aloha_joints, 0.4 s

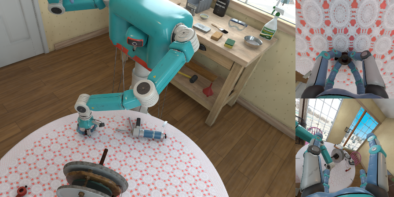R joints 54 51 5 124 102 -62 111, 380 -144 630, 31 95 -7, 91 -32 -27, 126, tips 0 -73 123, 72 0 123, 0 72 123, -72 0 123. L joints 63 22 -79 61 73 -70 -58, 500 120 14, -1 0 -100, 36 93 -1, 26, tips 0 19 122, 19 0 122, 0 -20 122, -20 0 122. Torso joints 504. Camera 856 741 986, -56 -43 -70, -70 70 13
[1.093, 0.382, -1.376, 1.067, 1.267, -1.223, -1.014, 0.20, 0.000, 0.019, 0.122, 0.019, 0.000, 0.122, 0.000, -0.020, 0.122, -0.020, 0.000, 0.122, 0.938, 0.895, 0.082, 2.172, 1.778, -1.077, 1.941, 1.00, 0.000, -0.073, 0.123, 0.072, 0.000, 0.123, 0.000, 0.072, 0.123, -0.072, 0.000, 0.123, 0.504]

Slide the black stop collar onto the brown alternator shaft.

[1.081, 0.514, -1.342, 1.321, 1.173, -1.200, -0.695, 0.09, 0.000, 0.004, 0.114, -0.002, 0.000, 0.111, 0.000, 0.002, 0.111, 0.002, 0.000, 0.111, 0.938, 0.896, 0.082, 2.173, 1.778, -1.077, 1.941, 1.00, 0.000, -0.073, 0.123, 0.072, 0.000, 0.123, 0.000, 0.072, 0.123, -0.072, 0.000, 0.123, 0.504]
